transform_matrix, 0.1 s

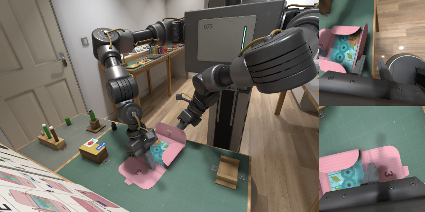R 549 -83 816, 0 34 -94, 100 -1 0, 0. L 351 -90 835, 26 -48 -84, -95 1 -30, 38. Camera 839 213 1265, -69 -56 -46, -59 80 -8
right matrix: 0.007 1.000 0.005 0.549 0.940 -0.008 0.341 -0.083 0.341 0.002 -0.940 0.816; gripper: 0.000
left matrix: -0.153 -0.952 0.263 0.351 -0.878 0.009 -0.479 -0.090 0.454 -0.304 -0.837 0.835; gripper: 0.038

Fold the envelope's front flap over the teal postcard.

right matrix: 0.007 1.000 -0.001 0.549 0.940 -0.006 0.340 -0.082 0.340 -0.004 -0.940 0.807
left matrix: -0.187 -0.930 0.318 0.355 -0.873 0.009 -0.488 -0.089 0.451 -0.369 -0.813 0.842
